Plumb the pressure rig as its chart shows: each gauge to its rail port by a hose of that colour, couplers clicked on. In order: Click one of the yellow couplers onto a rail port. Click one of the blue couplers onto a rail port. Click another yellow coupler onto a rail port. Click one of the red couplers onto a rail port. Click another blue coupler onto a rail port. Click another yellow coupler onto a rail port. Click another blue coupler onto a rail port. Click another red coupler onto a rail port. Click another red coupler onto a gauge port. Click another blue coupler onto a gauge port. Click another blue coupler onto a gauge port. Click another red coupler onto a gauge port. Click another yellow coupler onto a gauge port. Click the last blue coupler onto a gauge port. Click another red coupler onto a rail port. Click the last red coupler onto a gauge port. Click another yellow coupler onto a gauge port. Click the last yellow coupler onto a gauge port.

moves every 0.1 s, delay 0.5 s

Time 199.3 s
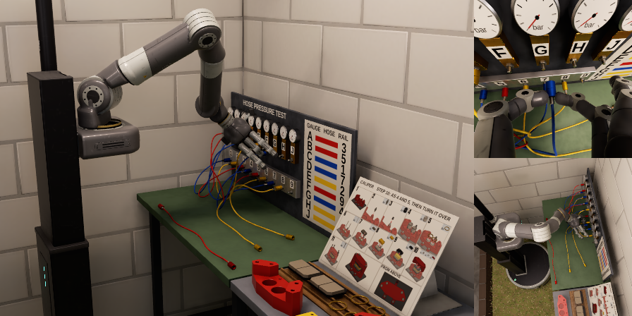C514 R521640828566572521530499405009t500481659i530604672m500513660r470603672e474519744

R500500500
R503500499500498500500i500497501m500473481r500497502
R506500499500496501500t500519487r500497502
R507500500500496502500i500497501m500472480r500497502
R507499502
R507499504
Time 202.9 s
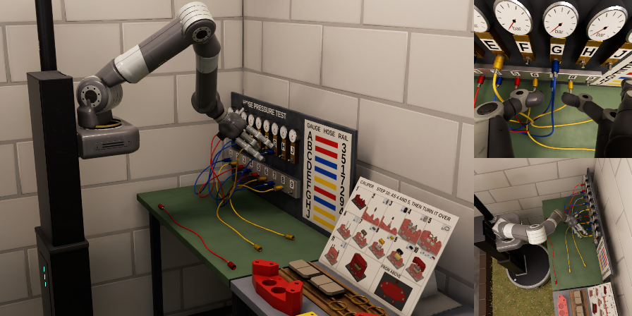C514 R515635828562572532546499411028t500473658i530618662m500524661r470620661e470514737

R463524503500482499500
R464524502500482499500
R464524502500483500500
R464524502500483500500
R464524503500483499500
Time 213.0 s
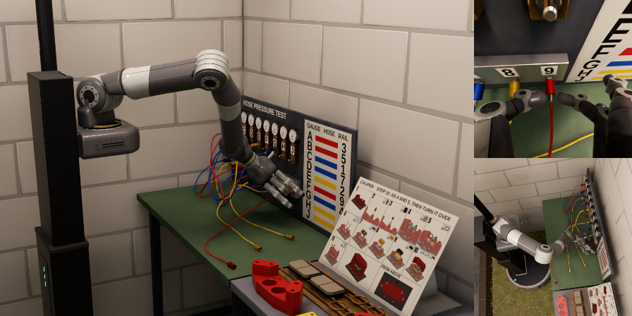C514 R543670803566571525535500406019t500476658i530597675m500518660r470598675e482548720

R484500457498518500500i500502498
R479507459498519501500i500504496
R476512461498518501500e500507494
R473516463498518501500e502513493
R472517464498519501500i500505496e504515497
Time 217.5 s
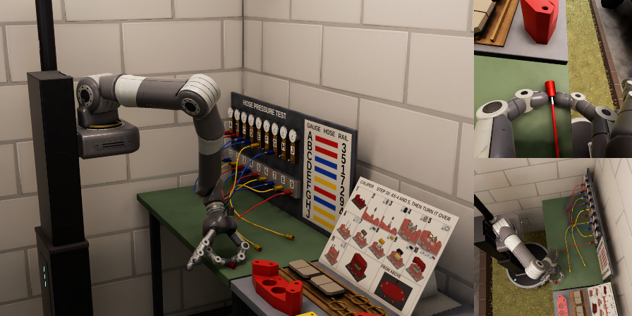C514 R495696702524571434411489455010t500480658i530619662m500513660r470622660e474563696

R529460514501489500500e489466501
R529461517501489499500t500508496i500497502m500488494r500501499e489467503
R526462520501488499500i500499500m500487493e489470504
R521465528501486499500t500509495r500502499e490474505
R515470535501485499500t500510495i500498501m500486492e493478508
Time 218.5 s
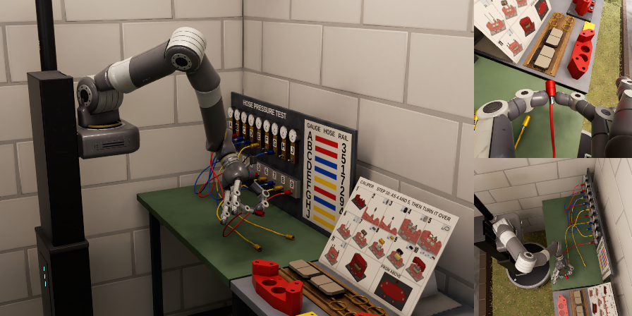C514 R516659716544571445428491431009t500480658i530612667m500512661r470614666e465530698

R493488550501484500500e504495513
R493488550502484500500i500497502m500481488e504496513
R494489550502484500500t500513492m500480487r500496502e504495513
R494489550502484500500e505497513
R494488550502485500500t500514492i500498501m500479487r500496502e505499512
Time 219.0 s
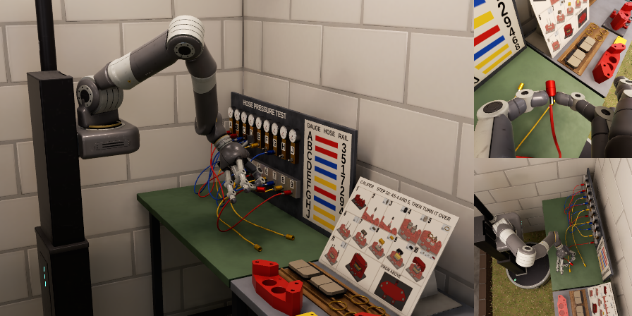C514 R517647744560572464455494411009t500480659i530609668m500513661r470614666e466523705

R494488550502485500500i500498501m500478486e504499512
R494489550502484500500t500515491i500497501r500497502e504499512
R495489549502484499500i500498501m500477485e505500512
R495489549502485499500e506502512
R497492549502486500500t500516490i500498501m500476484r500498501e507504514
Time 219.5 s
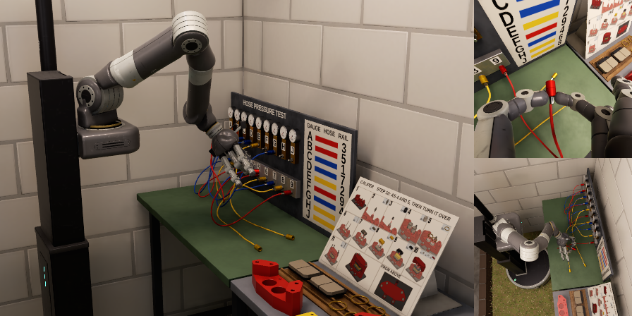C514 R513641770567572484481496402009t500480659i530606670m500513661r470607670e468520713

R501496549501488500500m500475483r500498501e511509518
R504500548501491500500t500517489i500497502r500497501e514513522
R508504545501494500500m500474482r500497501e514515525
R511508543501496500500e515518528
R512511541t500518488i500497501m500473481r500498501e514519531
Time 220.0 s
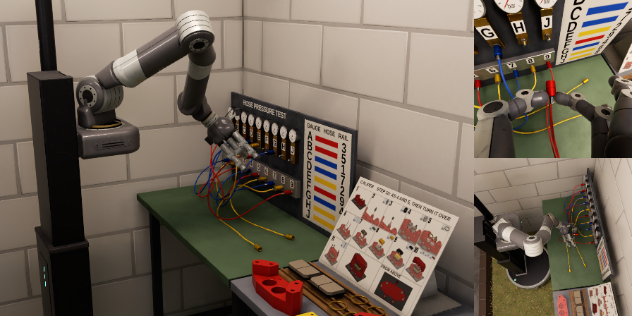C514 R508634801569572508513499401009t500480659i530603672m500513661r470603672e471520722

R512512538e512520530
R512512535t500519488i500497501m500472480r500498501e510520527
R510508527t500519487i500498501m500471479r500498501
R507505517
R503502507t500520487i500498501r500498501
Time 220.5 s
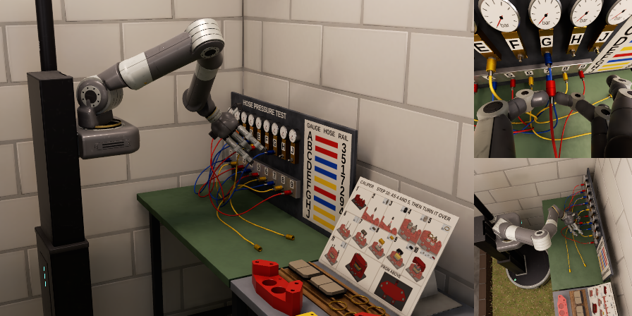C514 R510635828567572519528500404009t500480659i530600674m500512661r470599674e478527736

hold
R500500500
R500500500
hold
R501500499500497500500
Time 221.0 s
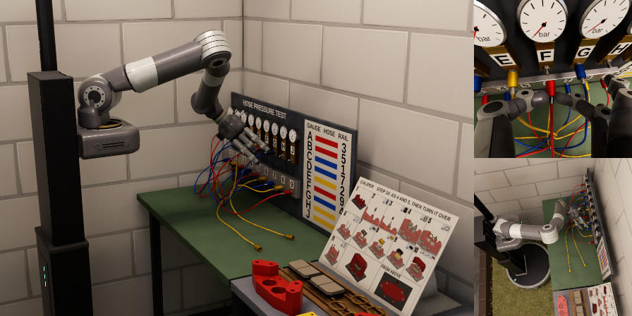C514 R516640845567572520528500404009t500480659i530596675m500512661r470597675e482536750

R502500499500495500500
R503500499501494500500
R503499500500494500500
R504499501500496500500
R505500502
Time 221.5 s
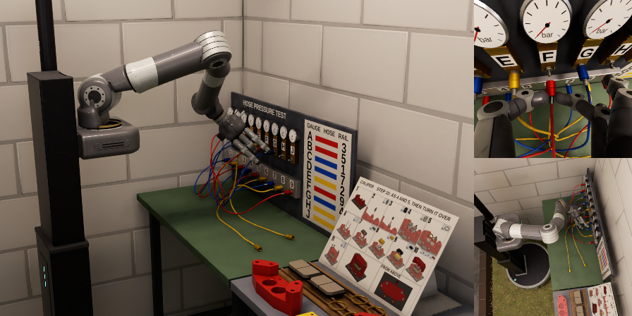C514 R516641846567572520528500404009t500481659i530595676m500513661r470596675e482536751

R507501503
R508500504e502505500
R508499504
R510499504
R512499505
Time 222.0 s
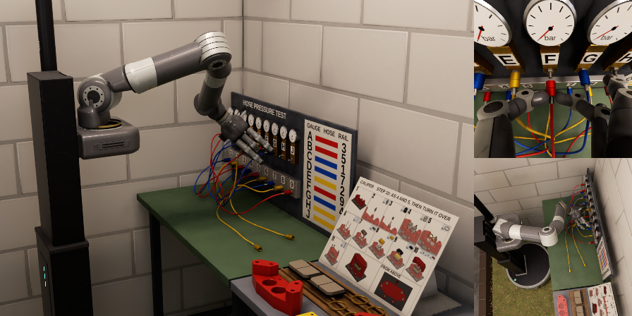C514 R517640846565571526538500407009t500481659i530595676m500513661r470596675e482536746

R515499506
R514499506
hold
R508499503
R504500501
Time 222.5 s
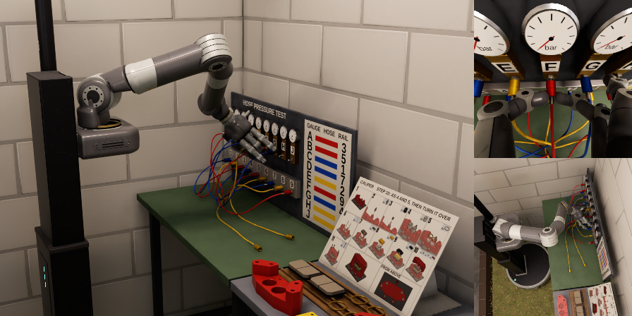C514 R520641847564572527538500407009t500481659i530595676m500513661r470596675e483538747

R503500501
hold
hold
R500500499
R497500498t500515491m500476485r500499501e501502497
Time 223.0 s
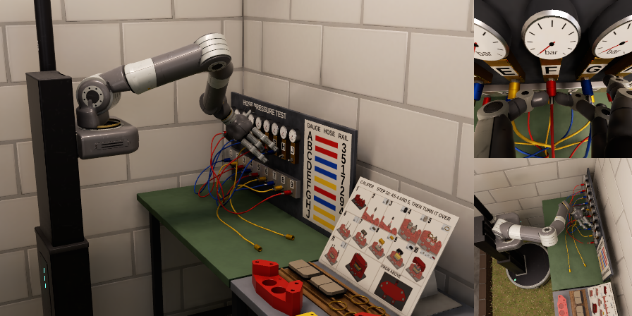C514 R521640848564572527538500407009t500481659i530595676m500513660r470596675e483537747

Rt500505497m500491496r500499500
Rt500499500m500501500r500500499
R498499499t500498500m500503500r500501500
Rt500496499m500504499r500501500
R498496498t500495500i500502499m500506500r500502499
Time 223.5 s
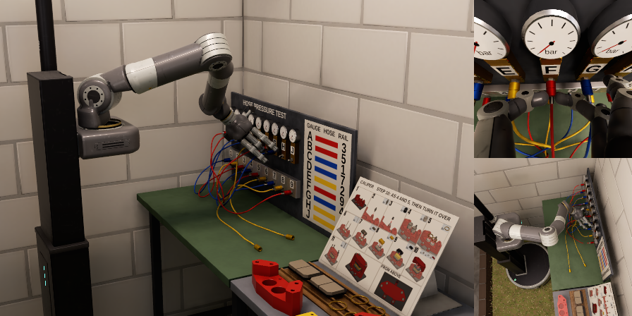C514 R521640848565572527538500407009t500481659i530595676m500513661r470596675e483537747

R496493496t500492499i500514492m500511499r500514492
R491488490500502500500t500495500i500520489m500509500r500517491
R487484483500504500500i500518489r500517490
R484482473499507500500i500513491r500514490e489477490
R483483463498510500500i500511492r500512491e487475489
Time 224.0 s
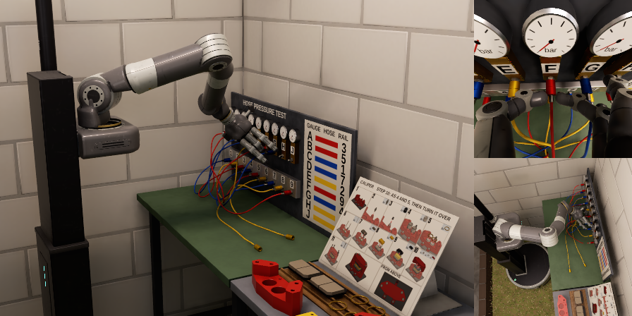C514 R521640847565571527538500407014t500478659i530595676m500515660r470596676e483537746

R484487458498513500500t500501500i500509493r500509493e486474491
R487493456499515500500r500505496e486476495
R493502457498516500500e491485499
R500510459497517500500r500501499e497495503
R506520463498518500500e504505508
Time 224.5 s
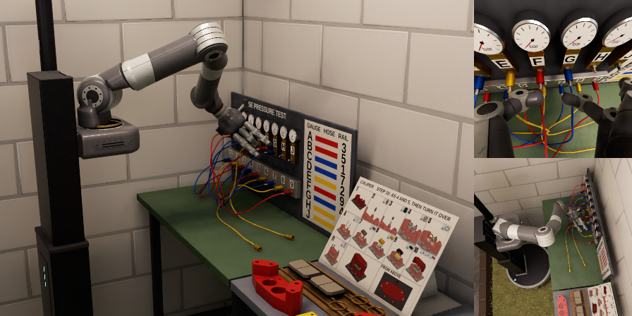C514 R515632837567571521530500405029t500472658i530617663m500524660r470617663e479529742

R512528466498519500500e509513511
R515532469498519501500r500502498e512520512
R517534471498518501500e513523511
R518535471498518501500e513526511
R517536471498517501500r500503497e512527509
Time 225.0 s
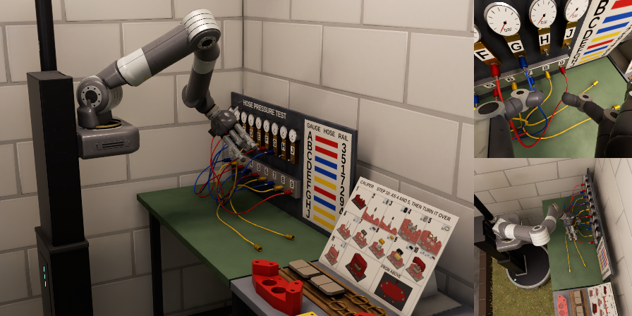C514 R511633813570572500502498400028t500473658i530624657m500525660r470623658e474519738

R517535471498517500500e512529506
R517535471498517500500
R518535470498517501500
R518535471499517501500e508530503
R518534471499517501500e508534501
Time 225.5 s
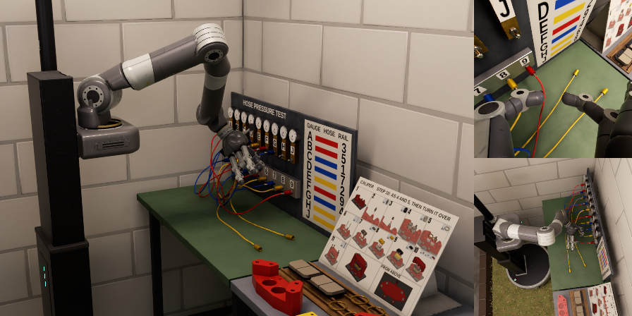C514 R520649797565572476470495405028t500473658i530624657m500525660r470623659e480530743

R517534471499517501500e507534502
R517533472499517500500e505532502
R515530475499515500500e504533502
R511523481499511500500
R508514487499507500500
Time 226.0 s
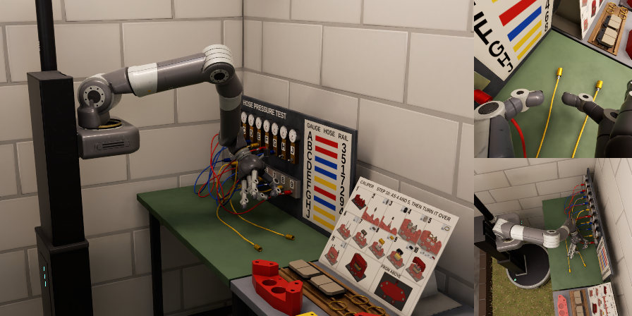C514 R531671779550572452438491422028t500473658i530624657m500525660r470622659e485547747

R504506494
hold
hold
R503505496
R506511492
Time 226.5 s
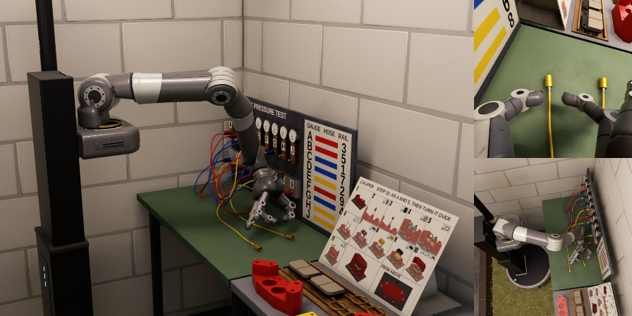C514 R539686766535571439419489442028t500473658i530624657m500525660r470622659e488564748

R507517490500499500500
R507519491t500504500m500495500r500502498
R505515494t500505500
R503510497m500495500e499509495
Rt500504500m500495500
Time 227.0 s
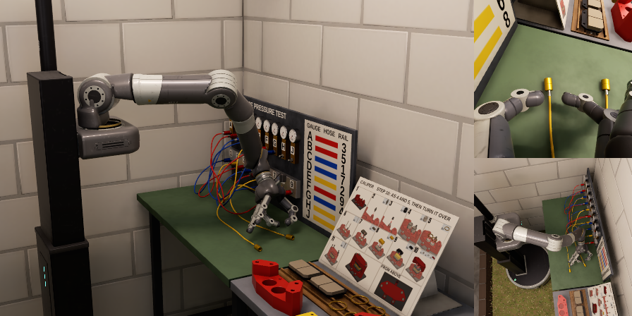C514 R540689764534570437418489444028t500473658i530624657m500525660r470622659e488567748

R500501499t500503500m500495500
Rt500503500m500495500
Rt500504500m500495500
Rt500504500m500495500
Rt500500499m500498499
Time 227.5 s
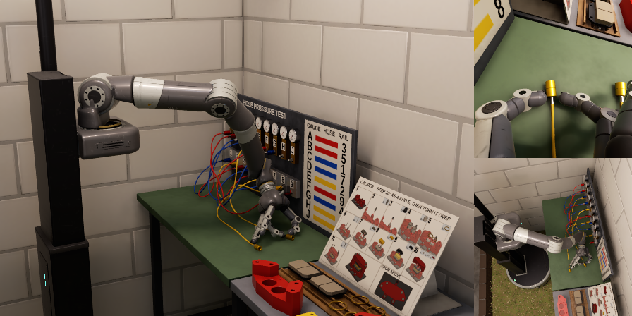C514 R544697760534570437418489443020t500477658i530624657m500520660r470622660e488574747

Rt500503498i500498502m500494497r500501499
Rt500504497i500496503m500493496
Ri500496504r500499500
Rm500493497r500499501
R500495500t500505497i500496503m500492496r500499501
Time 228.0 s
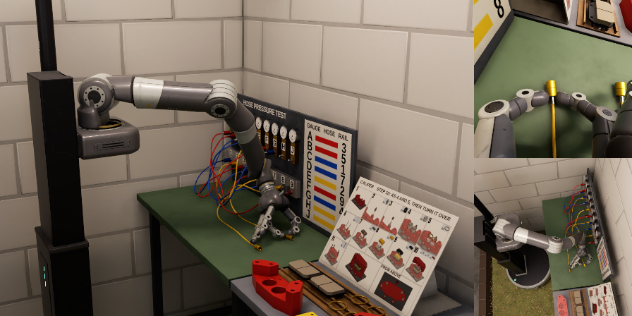C514 R544697760534570437419488443010t500481659i530624657m500514661r470622659e488574747

R499489499501499499500i500497502m500491496r500499501
R493480496501497499500t500506497i500498502m500491495r500499501
R486473494501494500500i500495503m500490495r500498502
R480470494501490500500t500507496i500493505m500489494r500496503e496463477
R476471495501487500500i500495504m500488494r500496503e494464476
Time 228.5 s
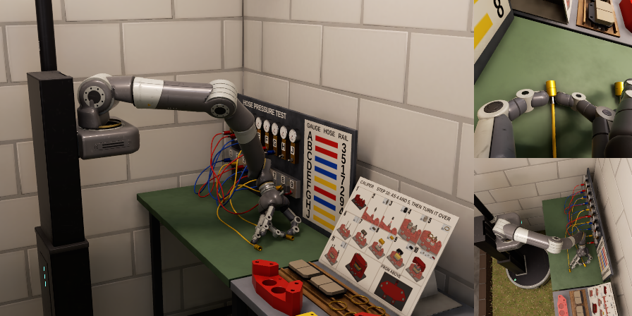C514 R544697760534570437419488443010t500481658i530621661m500514661r470620661e488574747

R478470502502485500500t500508496i500494504m500487493r500497502e492464479
R482469509502484501500i500496503r500496502e490464481
R487468514501483501500t500509495i500499500m500486492r500497502e489466484
R490468517501483501500i500499500r500496503e489469487
R492467519502483501500t500510494m500485491r500496503e487469486
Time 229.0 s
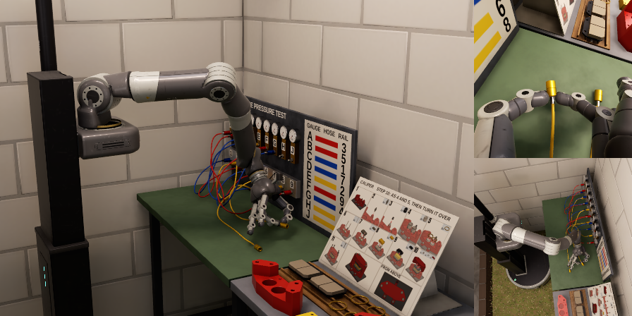C514 R538686758540571442425490435009t500481658i530613666m500514661r470618663e487560739

R493466520502483501500m500484491e485470485
R493466519502483501500t500511494r500498501
R494467519502483501500m500483490
R496468520502483501500t500512493i500499501m500482489r500499501e481473483
R497469522503482501500
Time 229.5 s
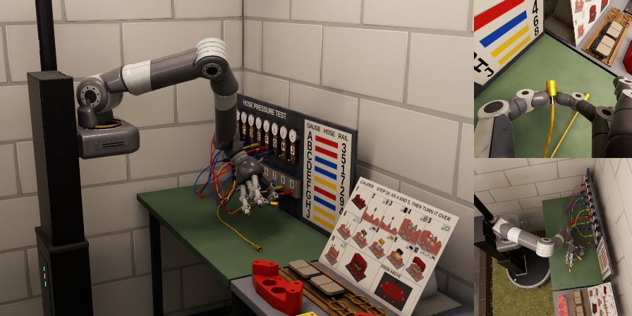C514 R529666765557573463452492412009t500481659i530609669m500513661r470612667e482541729

R501474523503482501500t500513492i500498501m500481488r500497501
R506478525502483501500i500498501m500480488r500499500
R513485528502483501500
R519492531503483501500t500514492i500498501m500479487r500498501e500504492
R523498530503485501500e506511495
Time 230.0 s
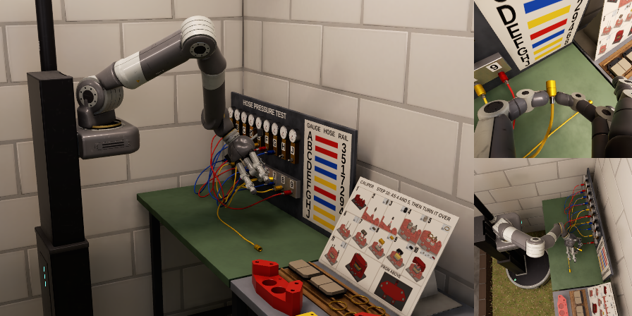C514 R525648776564576486484495401009t500481659i530608669m500513661r470609669e473524721

R525501528502487501500t500515491i500497502m500477486r500496502e509513500
R519503522501491501500e508512502
R513503514501494500500t500516490i500497502m500476484r500497502e505508502
R506501506501497500500e503505500
R502500501501499500500t500517489i500498501m500475483r500498502e501502498
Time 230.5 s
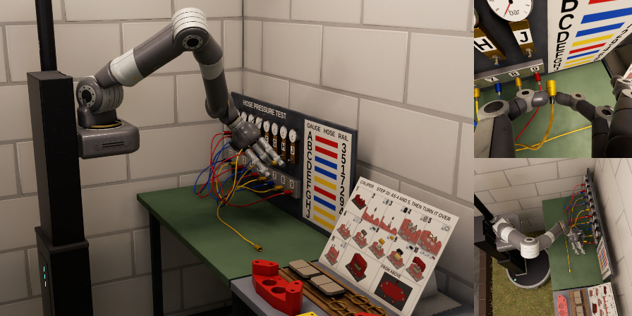C514 R530639792563577510517499401009t500481659i530605671m500513661r470606670e468518716

Rt500516490i500496502m500476484r500496502
Rt500513492i500493503m500481488r500494503
Rt500510494i500493503m500485491
R502500500500498500500r500495502
R505499500500494500500
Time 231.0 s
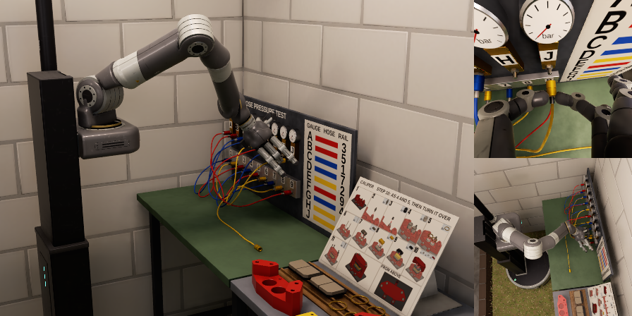C514 R538640801561577518529500404009t500481659i530602673m500513661r470602673e471522717

R506499500500494500500
R506500502t500511493m500484490
R506500504
R507500504t500510494m500485491
R509500503
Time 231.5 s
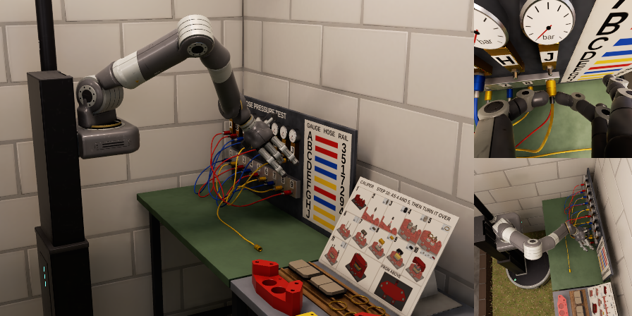C514 R538640802560577520532500405009t500481659i530595676m500513661r470595676e471523717

R510499503t500511493m500484490e503503503
R511499504t500513492m500481488r500501500e503504504
R514499506t500515491m500478486e504503506
R514499506t500516490m500475483e504502506
R511499504t500517489m500472481e502501504
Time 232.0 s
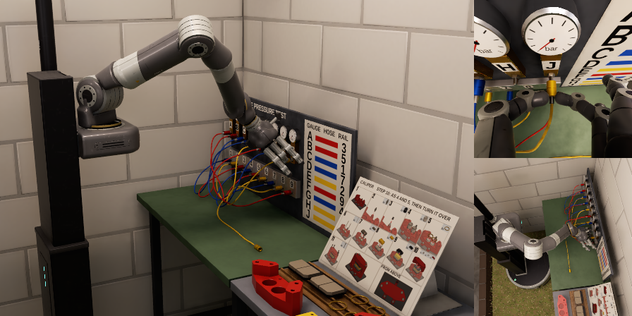C514 R542640803559577523536500407009t500481659i530594676m500513661r470594677e471523717

R507499502t500519488m500469478e501501501
R502499500e499500498
R500500499e499500498
Re500500499
hold
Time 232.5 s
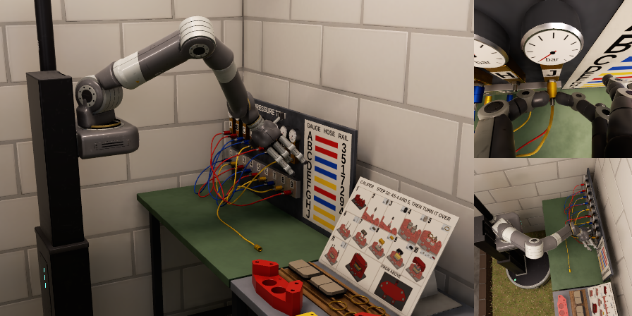C514 R544640805559578523536500407009t500482658i530594676m500514661r470595676e473524719

hold
hold
R503500501
R506500502
R507500502
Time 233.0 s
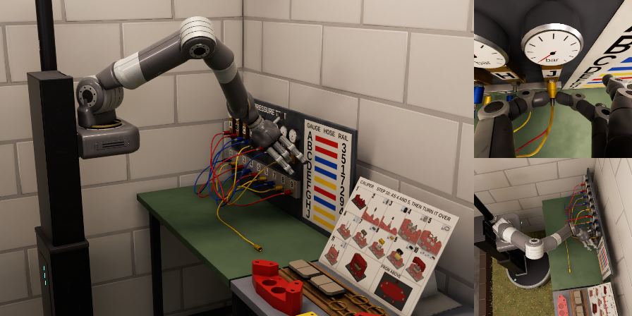C514 R544640805559577523536500407009t500482658i530594676m500514661r470595676e472524718

R509500503
R510500503
R511500504
R512500504
R513500505
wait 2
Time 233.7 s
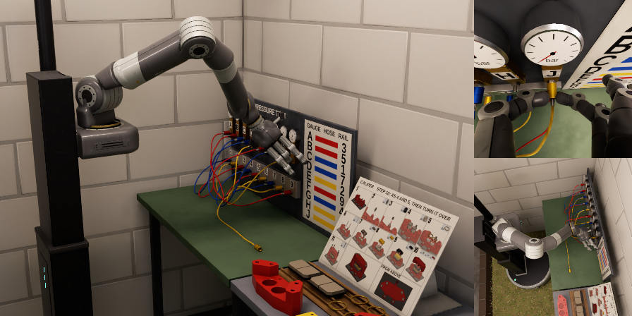C514 R545640805559577523536500407009t500482658i530594676m500514661r470595676e473524719

R509499503
R506499501
R505500501
hold
hold
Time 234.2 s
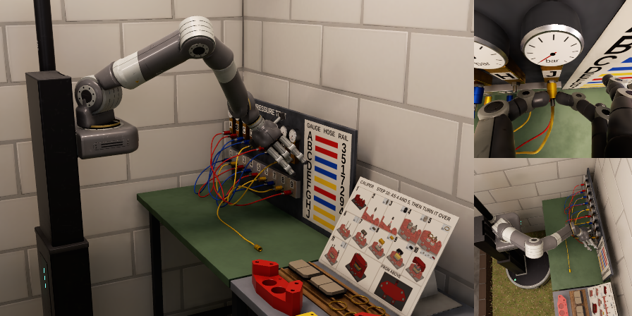C514 R545640805559578523536500407009t500482657i530594676m500514661r470595676e473524720

R501500500
R497500498t500514492m500476484
R497500498t500505497m500491495
Rt500499500m500501500
R498499498t500498500m500503500
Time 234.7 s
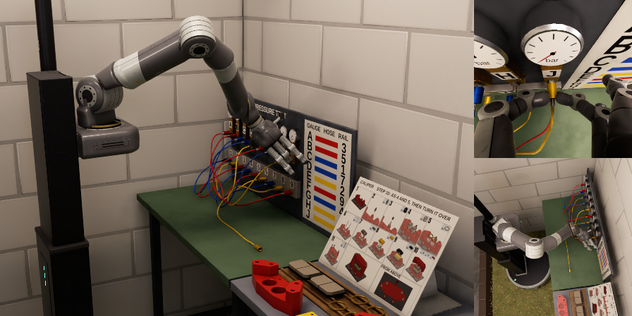C514 R545640805559577523536500407009t500482658i530594676m500514661r470595676e473524719

R497498498t500496500m500504500e499501498
R497496499t500495499m500506500
R494493498t500491499i500514493m500510499r500514492
R487487494500503500500t500494500i500517491r500522487
R479482490499506500500i500521488m500505499r500523486
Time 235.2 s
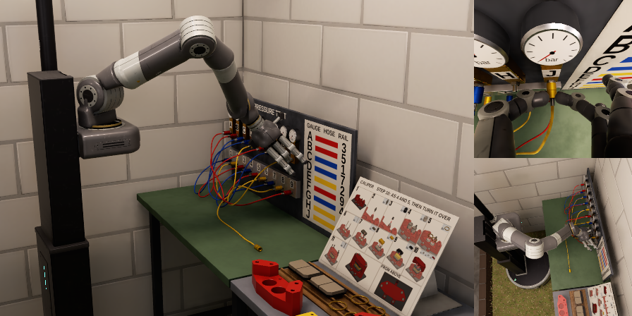C514 R544640804560577523536500407009t500482658i530594676m500513662r470595676e472524719

R470480487499510500500i500517488r500516489e483474502
R465481483499515499500i500513490r500509492e481473505
R466484479499517499500i500508493r500505495e481473511
R471487476498518499500i500505496r500503497e483474514
R477490474498518499500t500501500r500503497e486478515
